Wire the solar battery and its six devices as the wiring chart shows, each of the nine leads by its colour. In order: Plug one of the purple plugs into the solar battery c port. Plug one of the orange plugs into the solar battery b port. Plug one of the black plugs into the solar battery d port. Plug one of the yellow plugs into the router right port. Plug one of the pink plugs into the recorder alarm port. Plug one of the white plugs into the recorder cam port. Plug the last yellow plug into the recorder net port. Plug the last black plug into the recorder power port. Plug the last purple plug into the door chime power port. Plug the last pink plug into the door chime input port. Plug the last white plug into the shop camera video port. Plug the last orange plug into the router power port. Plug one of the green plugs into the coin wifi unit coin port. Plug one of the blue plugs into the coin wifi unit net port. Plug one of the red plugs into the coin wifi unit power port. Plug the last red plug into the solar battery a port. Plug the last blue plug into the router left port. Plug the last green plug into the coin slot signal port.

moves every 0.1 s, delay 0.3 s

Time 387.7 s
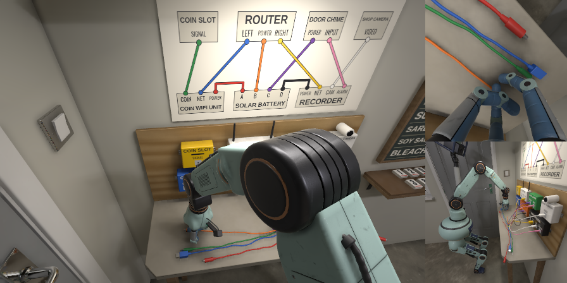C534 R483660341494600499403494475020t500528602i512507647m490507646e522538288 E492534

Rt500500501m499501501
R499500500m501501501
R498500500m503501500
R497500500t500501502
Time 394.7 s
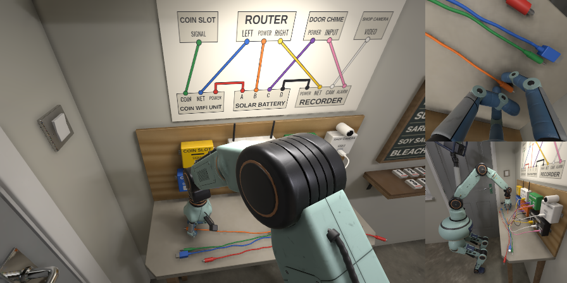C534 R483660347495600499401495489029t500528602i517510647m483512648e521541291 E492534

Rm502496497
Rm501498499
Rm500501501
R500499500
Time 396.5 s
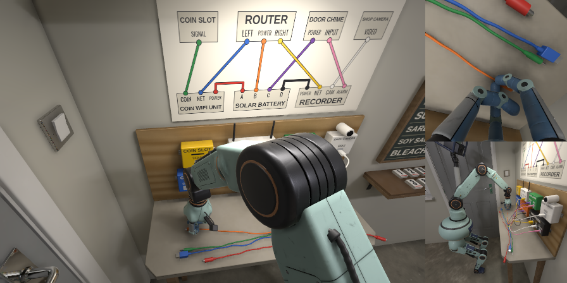C534 R483660347495600499401495489012t500528602i507501645m493501644e521541291 E492534

Ri480502489m520502489
hold
hold
hold
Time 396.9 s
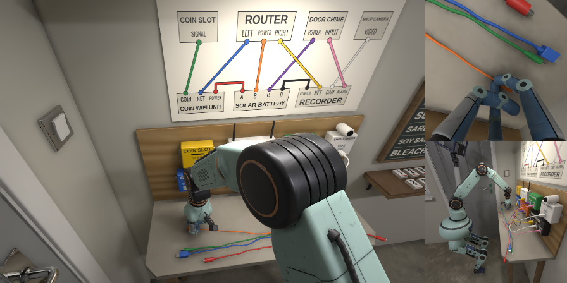C534 R483660347495600499401495489011t500528602i506501644m494501644e521541291 E492534

R500491500
R500482500500501500500
R503473500500504500500
R506469501500508500500
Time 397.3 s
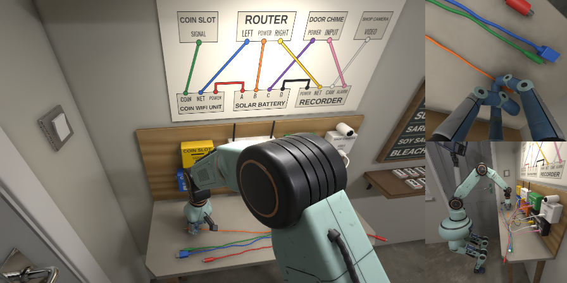C534 R483660347495600499401495489012t500528602i506503645m494503645e521541291 E492534

R510470502500513500500
R513474502500517500500
R515476503499518499500
R517477503499518499500
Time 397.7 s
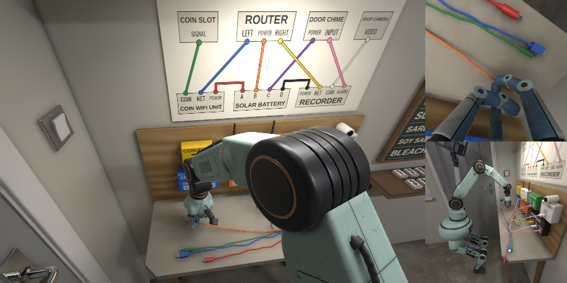C534 R484649347495600500400495496012t500528602i506503645m494503645e524536287 E492534

R518480503500518499500
R520481503500518500500
R520482504500517500500
R521482505499517499500
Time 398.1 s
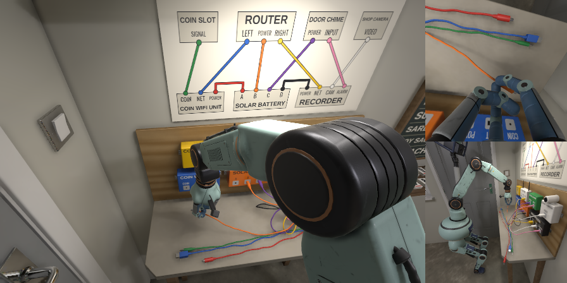C534 R491638349495600501403495522012t500528602i506503645m494503645e529531283 E492534

R522482505499518499500
R522482504500518499500
R521482504500518499500
R521482504499517500500
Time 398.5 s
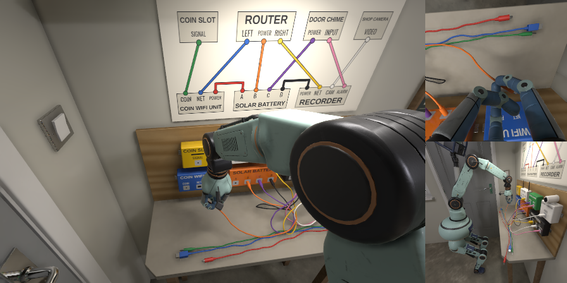C534 R500630350496600502412495547012t500528602i506504645m494503645e533527279 E492534

R522483504499517500500
R522482504499518499500
R521482504500518499500
R521482504500518499500
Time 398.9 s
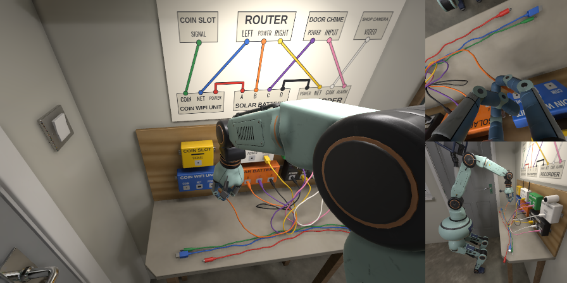C534 R509622352497600502428496569012t500528602i506504645m494503645e537524276 E492534

R522482504499518500500
R522482505499518500500
R521482505499517499500
R520483507500517499500
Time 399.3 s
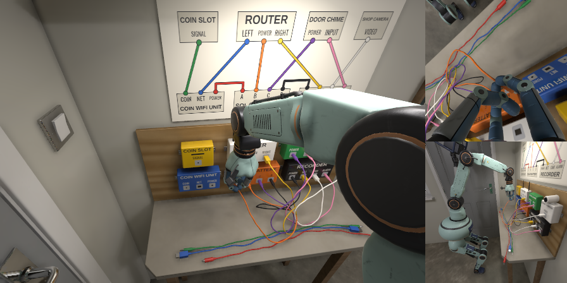C534 R519614354498600503449497586012t500528602i506503645m494503645e541522273 E492534

R518485515500516500500
R513489524500513500500
R507495525499507499500
R501499521500503500500
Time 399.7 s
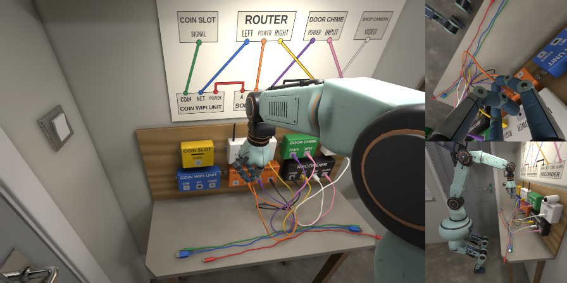C534 R528606356499600502474498597012t500528602i506503645m494504645e543521273 E492534

R499501512
hold
R500500500
hold
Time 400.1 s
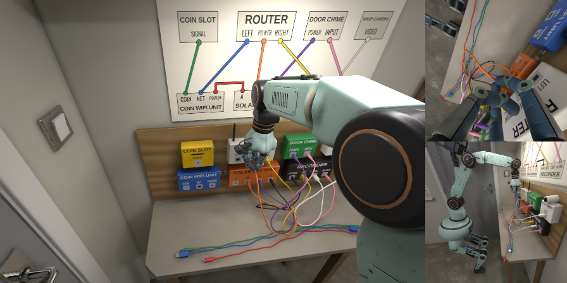C534 R532603366499600502487498599012t500528602i506503645m494504645e544526280 E492534

hold
R502503501500499499500
R503505503
R504506504500500499500
R504505504500500499500
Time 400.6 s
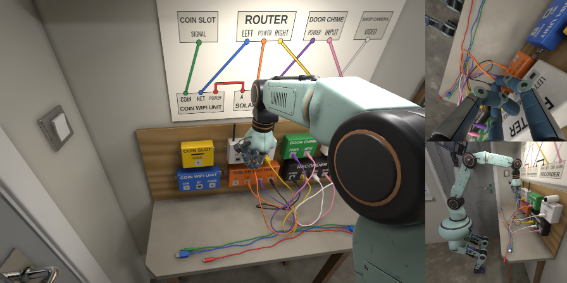C534 R532603367499600502487498599012t500528602i506503645m494504645e544527281 E492534

R503504504
R502503504
R501502503
hold
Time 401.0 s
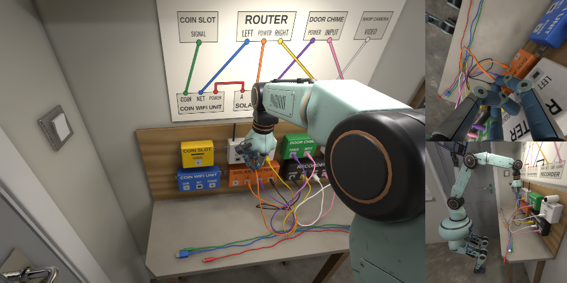C534 R533606369501600502487498599012t500528602i506504645m494504645e544528283 E492534

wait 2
R500501500
R501502502
R501502503
R500501504
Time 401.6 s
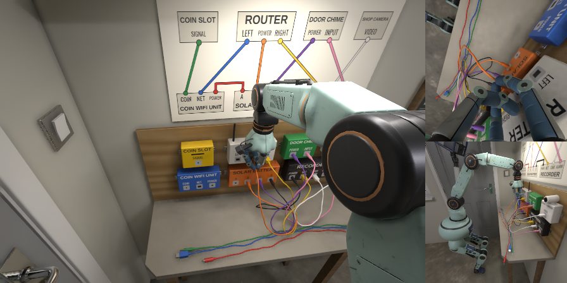C534 R534606370501600502486498599012t500528602i506504645m494504645e544529284 E492534

R500499503503500500500
R500497502507500500500
R500496501510499501500
R499495501512499502500
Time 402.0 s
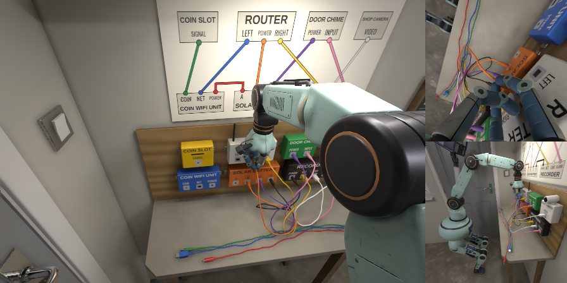C534 R534607371501600502486498599012t500528602i506503645m494503645e544530285 E492534

R499495501514500502500
R500495501515500502500
R500495502512500502500t500500499i490499494m510499494
R499497504i485499491m514499491
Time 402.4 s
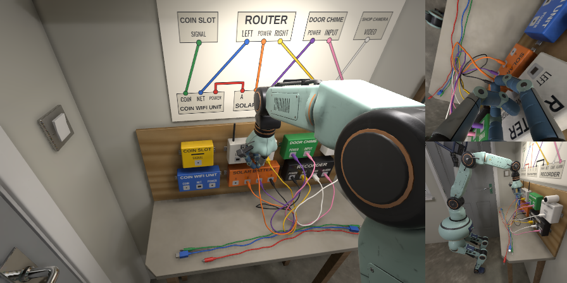C534 R534606371499599514486486598011t500528602i506502645m494502644e544525279 E492534

Rt500500501i481501490m518500490
R499500503501500500500t500500501i480502489m520502489
R500499502
Rt500500497
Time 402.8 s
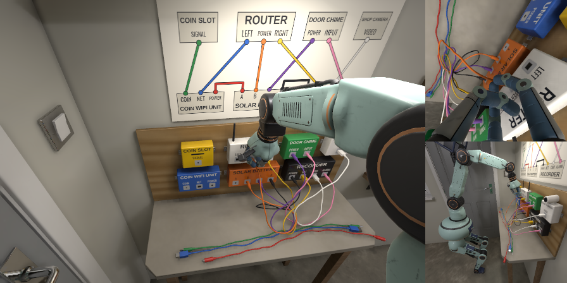C534 R534605372497596529486471595012t500528601i507498643m493499643e545520271 E492534

hold
hold
R499499503
R499499505
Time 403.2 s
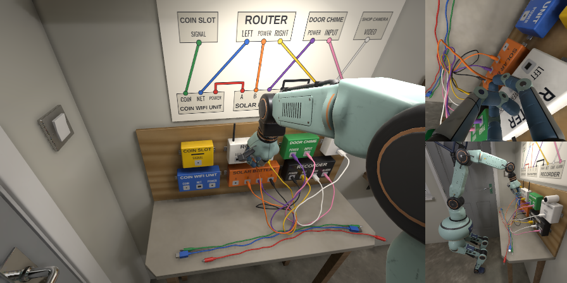C534 R534605372497596529486471595012t500528602i507498643m493498643e545520271 E492534

hold
hold
hold
hold
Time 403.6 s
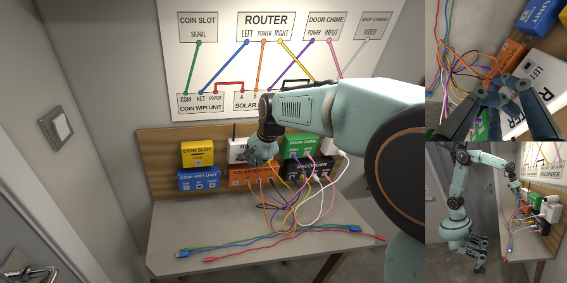C534 R534605372497596529486471595012t500528599i507497643m493498643e545521272 E492534

hold
R499499505
R499499507
R499500507
R499500508
R498499508
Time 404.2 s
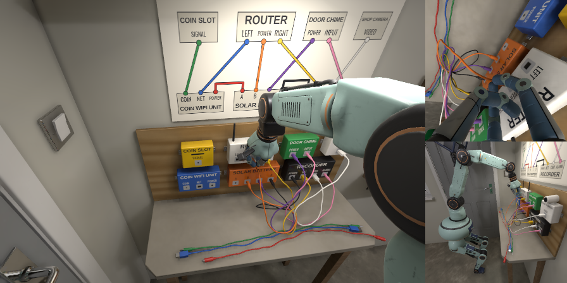C534 R534605373497596529486471595012t500528600i507497643m493498643e545521272 E492534

R498499509
R498499509
R499500509
hold
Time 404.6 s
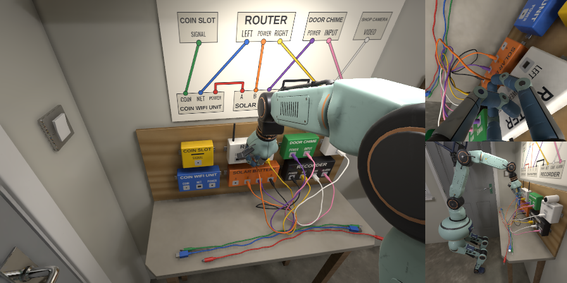C534 R533605374497596529486471595014t500528599i506495642m493495642e545522274 E492534

hold
hold
hold
R500499501
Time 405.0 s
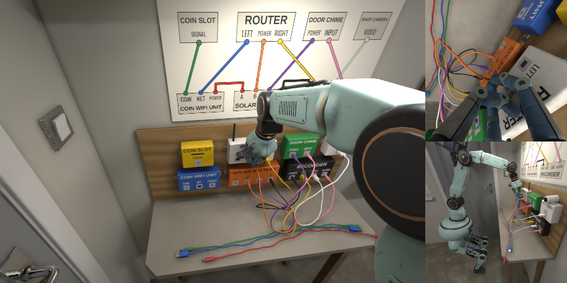C534 R533605375497596529486471595015t500528600i507494642m493494642e545522275 E492534

R501499496
R501499493
R501499493
R501499495
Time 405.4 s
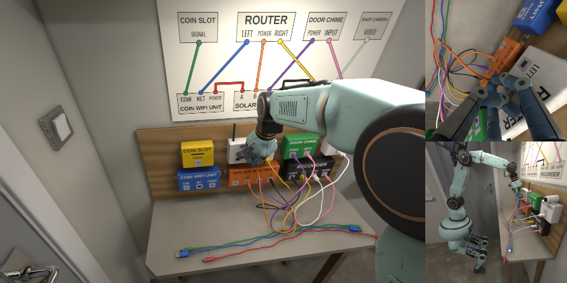C534 R533605375497596529486471595014t500528599i507495642m493495642e545522274 E492534

hold
hold
hold
Rt500499500i508505501m493504500
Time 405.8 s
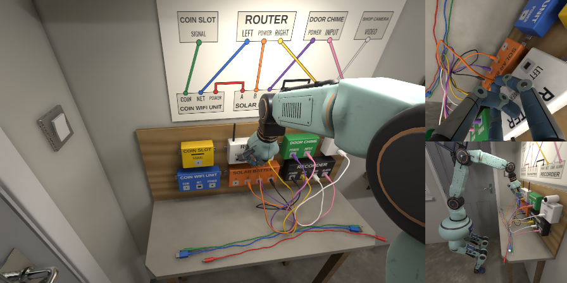C534 R534605372497595530486470594012t500528599i507502644m493503644e545520271 E492534

Ri507504500
Rm493504500
Ri509505501m491505501
Ri506504502m495503502
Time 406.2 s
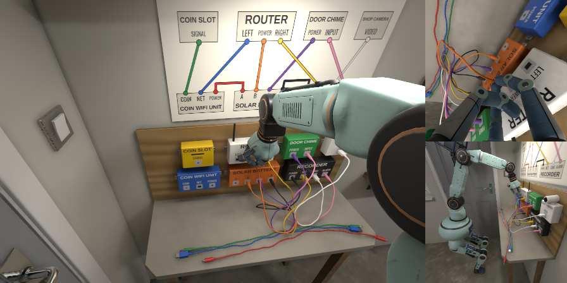C534 R534605372497595530486470595015t500528599i509504644m492504644e545520271 E492534

Rt500501501i503503502
hold
Rt500501502m501500501
Rt500500502i499500500
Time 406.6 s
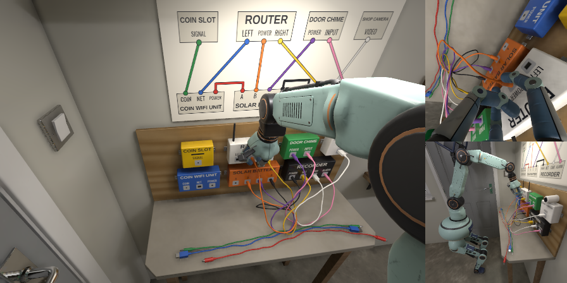C534 R534605372497595530486470594029t500527600i518510646m483509646e545520271 E492534

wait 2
R500492496
R499485492500499500500
R494484487499495500500
R489489484498490500500
R484497484498486500500
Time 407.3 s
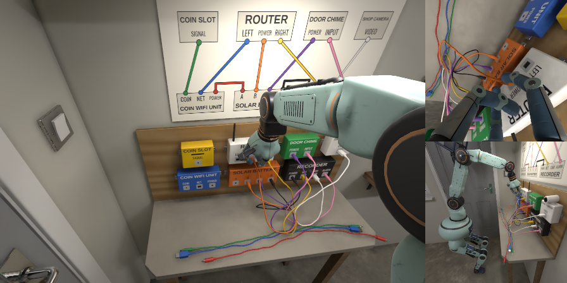C534 R534603371497595530486470594028t500528602i517510646m484509647e545520270 E492534

R480505484498484500500
R478509484497482499500
R479512485497482499500
R480515486497482500500
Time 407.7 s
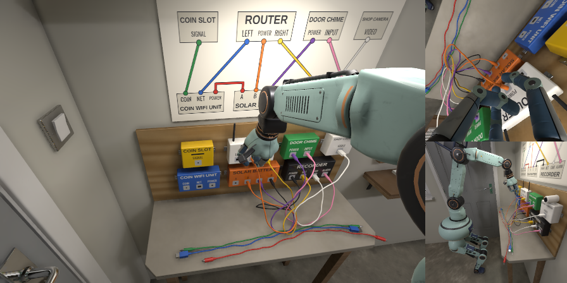C534 R528599364492596527471472592028t500528602i517510646m484509647e545517265 E492534

R481516487497482499500
R481517487498482499500
R481517487498483499500
R482518487498483498500
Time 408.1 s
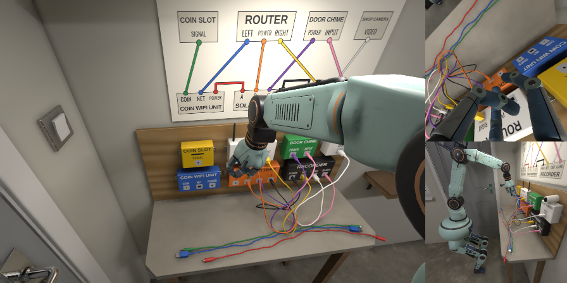C534 R519605357487597520447476581028t500528602i517510646m484509647e544517264 E492534

R481518488498482498500
R481518488498483499500
R481518487498483498500
R481518487499482498500
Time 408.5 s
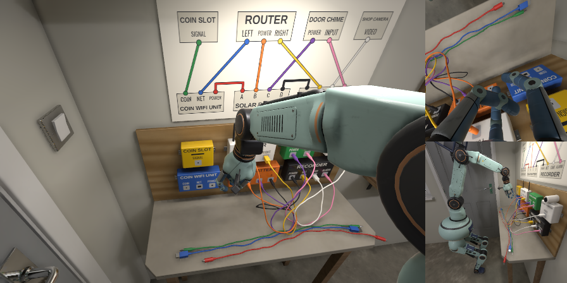C534 R511613351486598514426480565028t500528602i517510646m484509647e542518266 E492534

R481518488499482498500
R480518487498482498500
R480517487499483498500
R480517488499483498500
